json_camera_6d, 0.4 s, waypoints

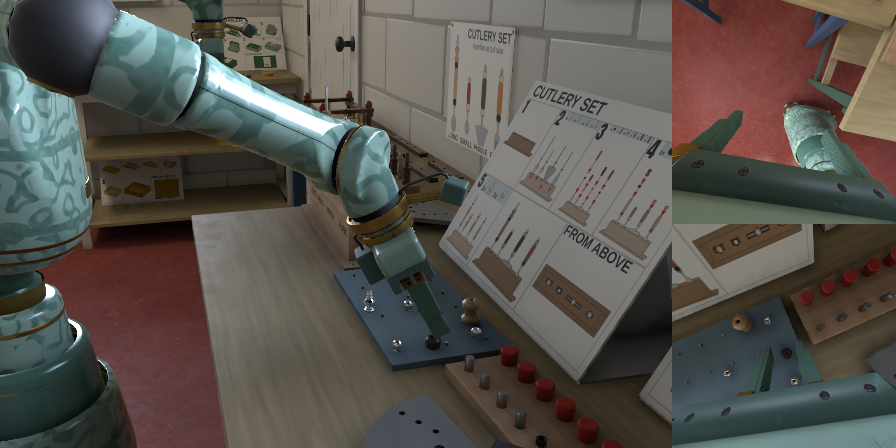R 112 106 769, 46 83 32, 7 33 -94, 31. L -258 -268 1421, 1 94 33, 24 32 -92, 110. Base. Camera 402, -1 -94 -33
{"right": {"position": [0.112, 0.106, 0.769], "rotation": [0.883, -0.460, -0.095, 0.068, 0.327, -0.943], "gripper": 0.031}, "left": {"position": [-0.258, -0.268, 1.421], "rotation": [0.970, -0.087, 0.226, 0.242, 0.317, -0.917], "gripper": 0.110}, "base": [0.000, 0.000, 0.000]}

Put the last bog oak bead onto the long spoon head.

{"right": {"position": [0.113, 0.125, 0.775], "rotation": [0.883, -0.460, -0.091, 0.068, 0.319, -0.945], "gripper": 0.031}, "left": {"position": [-0.258, -0.268, 1.421], "rotation": [0.970, -0.088, 0.226, 0.242, 0.317, -0.917], "gripper": 0.110}, "base": [0.000, 0.000, 0.000]}
